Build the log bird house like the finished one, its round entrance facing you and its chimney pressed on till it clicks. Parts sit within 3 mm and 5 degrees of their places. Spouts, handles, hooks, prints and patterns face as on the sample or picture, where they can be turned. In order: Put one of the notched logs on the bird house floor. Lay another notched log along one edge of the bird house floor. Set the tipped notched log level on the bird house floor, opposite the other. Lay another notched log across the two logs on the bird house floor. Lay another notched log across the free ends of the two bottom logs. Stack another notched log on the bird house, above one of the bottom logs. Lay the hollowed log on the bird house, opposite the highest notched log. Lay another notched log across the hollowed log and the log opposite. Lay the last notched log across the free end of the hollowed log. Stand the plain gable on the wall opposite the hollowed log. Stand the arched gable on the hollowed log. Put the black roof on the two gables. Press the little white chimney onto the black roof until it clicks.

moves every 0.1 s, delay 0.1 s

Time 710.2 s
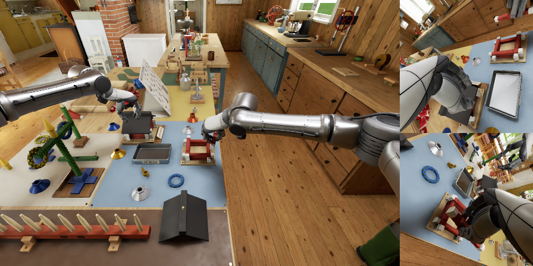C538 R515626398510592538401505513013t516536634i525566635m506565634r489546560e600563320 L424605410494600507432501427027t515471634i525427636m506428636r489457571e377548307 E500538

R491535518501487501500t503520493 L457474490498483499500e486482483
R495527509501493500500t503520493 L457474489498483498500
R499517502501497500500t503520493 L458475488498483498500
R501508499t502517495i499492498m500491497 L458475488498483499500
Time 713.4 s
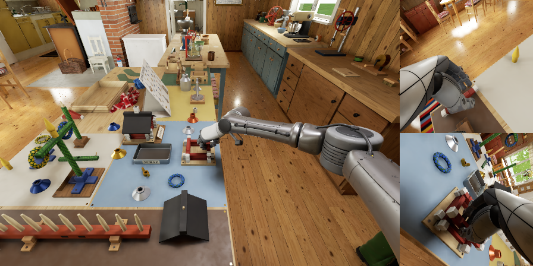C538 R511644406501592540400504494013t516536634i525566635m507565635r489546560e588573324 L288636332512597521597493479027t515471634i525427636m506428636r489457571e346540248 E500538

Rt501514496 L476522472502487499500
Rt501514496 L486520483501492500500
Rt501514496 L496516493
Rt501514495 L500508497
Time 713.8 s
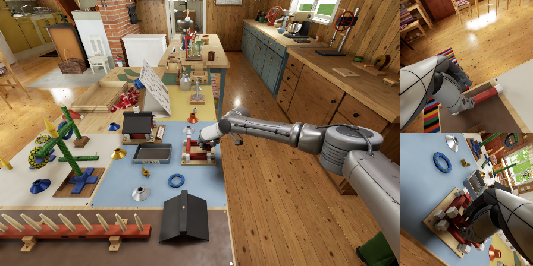C538 R511644407501592540400504494013t516536634i525566635m507565635r489546560e588573324 L277646321509596526600491498027t515471634i525427636m506428636r489457571e346545249 E500538

Rt501514495
Rt501514495
Rt501514496
Rt501514496
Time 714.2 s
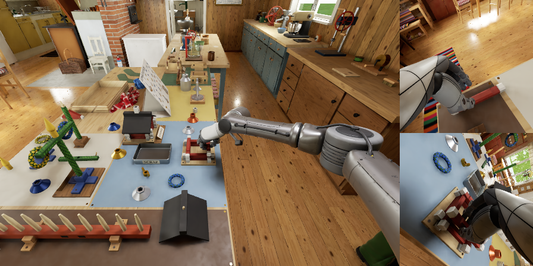C538 R511644406501592540400504494013t516536634i525566635m507565635r489546560e588573324 L277648320509596525600491498027t515471634i525427636m506428636r489457571e346547249 E500538

Rt501514496
Rt501514496 L502498500
Rt501514496
Rt501514496 L502498499
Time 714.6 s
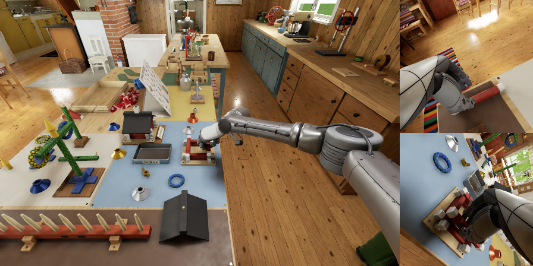C538 R511644407501592540400504494013t516536634i525566635m507565635r489546560e588573324 L277648320509596525600491498027t515471634i525427636m506428636r489457571e346547249 E500538

Rt501514495
Rt501514495
Rt501514495
R502501498t501514496
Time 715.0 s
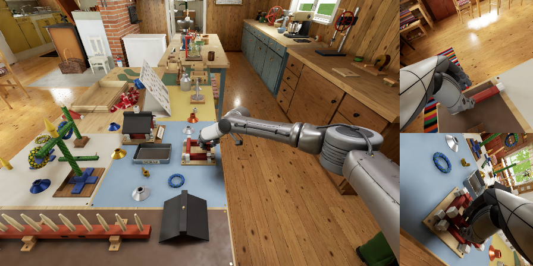C538 R511644407501592540400504494013t516536634i525566635m507565635r489546560e588573324 L277648320509596525600491498027t515471634i525427636m506428636r489457571e346547249 E500538

R503503498500501500500t501514496
R503505498t501514496
R502505498t501514496
R501505498t501514496
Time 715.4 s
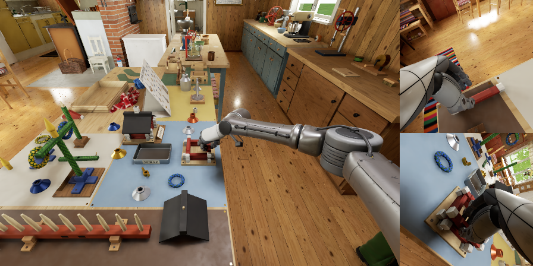C538 R511646406502592540400504495013t516536634i525566635m507565635r489546560e588574323 L277648320509596525600491498027t515471634i525427636m506428636r489457571e346547249 E500538

R501505499t501514496
R501503499t501514496
Rt501514495
R500499498t501514495
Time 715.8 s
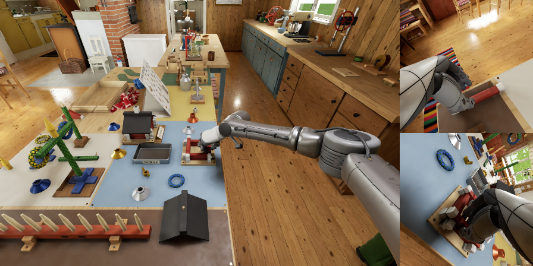C538 R512648406502592540400504495013t516536634i525566635m507565635r489546560e588576323 L277648320509596525600491498027t515471634i525427636m506428636r489457571e346547249 E500538

Rt501514495
Rt501514496
Rt501514496 L503502497501499500500
Rt501514496 L506508495
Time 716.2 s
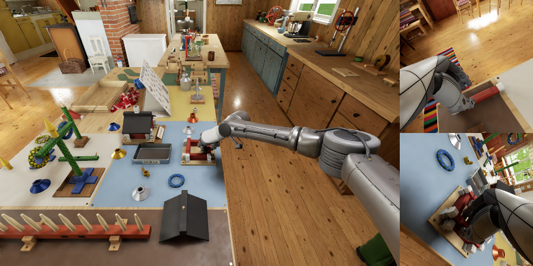C538 R511648406502592540400504495013t516536634i525566635m507565635r489546560e588576323 L277648320509596526600491498027t515471634i525427636m506428636r489457571e346547249 E500538

Rt501514496 L507512495500499500500
Rt501514496 L505513497
Rt501514496 L503513498
Rt501514495 L502512499
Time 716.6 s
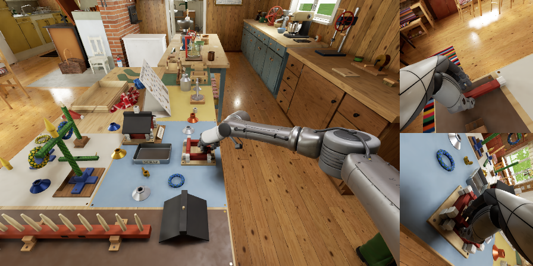C538 R511648406502592540400504495013t516536634i525566635m507565635r489546560e588576323 L279654319509596526600491500027t515471634i525427636m506428636r489457571e346549249 E500538

Rt501514495 L502508499
Rt501514495
Rt501514496
Rt501514496 Li500502500
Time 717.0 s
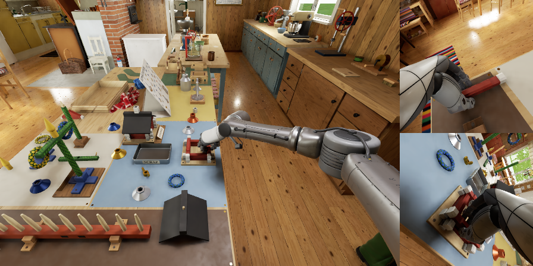C538 R511648406502592540400504495013t516536634i525566635m507565635r489546560e588576323 L279657319508596526600491499027t515471634i525427636m507428635r489457571e345552250 E500538

Rt501514496 Lt501496500i500505500m500504500
Rt501514496 Lt501495500i500506500m500505500
Rt501514496 Li500507499
Rt501514496 Lt501496500i500507499m500505500
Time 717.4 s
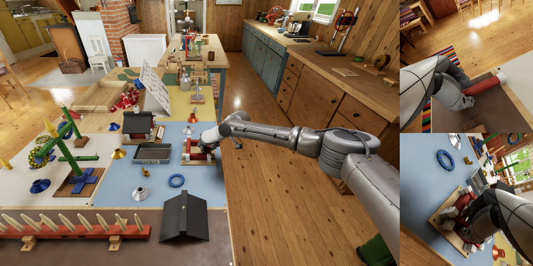C538 R511648406502592540400504495013t516536634i525566635m507565635r489546560e587576323 L279657319508596526600491499019t516467634i525433636m507432635r489457571e345552250 E500538

Rt501514496 Lt501496500i500506500m500504500
Rt501514495 Lt500501500i500499500m500505500
Rt501514495 Lt501494498i499502499m500501499
Rt501514495 Lt501485495i499506497m500504497r500499497
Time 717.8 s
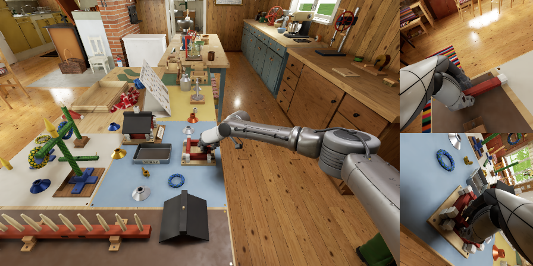C538 R511648406502592540400504495013t516536634i525566635m507565635r489546560e587576323 L279657319508596526600491499016t515468635i526436636m507436636r489457571e345552250 E500538

Rt501514496i499494499 Lt502477492i499510496m500507496r500500497
Rt501514496 Lt502479493m499509496r500500497
Rt501514496 Lt502480493i498510496m499509496r500500497
Rt501514496 Lt502481493r500500497
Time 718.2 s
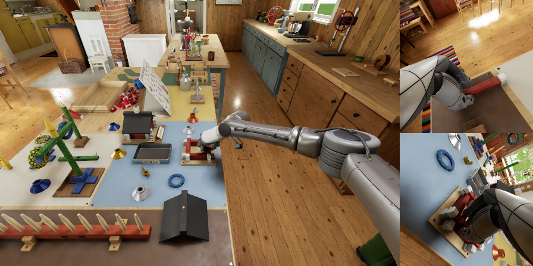C538 R511648406502592540400504495013t516536634i525566636m507565635r489546560e588576323 L279657319509596526600491499013t516465634i526436635m507435635r489457568e346552250 E500538

Rt501514496 Lt502480493r500500497
Rt501514496 Lt502481494r500499497
R501499499t501514496 Lt501481494r500499497
Rt500507498i500497499m500497499 Lt501481493r500499497
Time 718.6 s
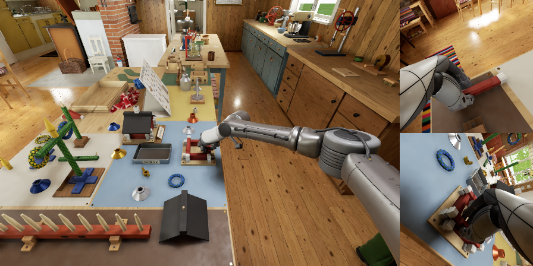C538 R511648406502592540400504495013t516536634i525566636m507565635r489546560e588576323 L279657319509596526600491499013t516465634i525436635m506435635r489456564e346552250 E500538

Rt500499500i500501500m500500501 Lt501481493r500499498
Rm500501500 Lt501481493r500499498
Lt501481494r500499499
Rt500499500i500501500m500501499 Lt501481494r500499499
